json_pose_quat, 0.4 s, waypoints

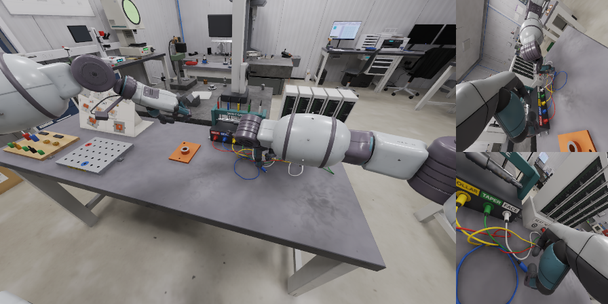R 733 -11 48, -6 -17 -98, 86 -50 3, 9, tips 25 37 133, 26 80 135, 9 54 93. L 658 337 251, 52 -1 -86, -25 95 -17, 9, tips 25 -37 133, 26 -79 135, 9 -54 93. Base. Camera 217 24 534, 73 20 -65, 26 -96 0
{"right": {"position": [0.733, -0.011, 0.048], "rotation": [0.058, 0.865, 0.494, -0.068], "gripper": 0.009, "thumb": [0.025, 0.037, 0.133], "index": [0.026, 0.080, 0.135], "middle": [0.009, 0.054, 0.093]}, "left": {"position": [0.658, 0.337, 0.251], "rotation": [0.265, -0.144, 0.952, -0.047], "gripper": 0.009, "thumb": [0.025, -0.037, 0.133], "index": [0.026, -0.079, 0.135], "middle": [0.009, -0.054, 0.093]}, "base": [0.000, 0.000, 0.000]}

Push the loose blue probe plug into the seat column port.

{"right": {"position": [0.733, -0.009, 0.035], "rotation": [0.055, 0.870, 0.486, -0.066]}, "left": {"position": [0.658, 0.336, 0.252], "rotation": [0.264, -0.144, 0.953, -0.046], "thumb": [0.024, -0.036, 0.133], "index": [0.026, -0.080, 0.135], "middle": [0.009, -0.054, 0.092]}}
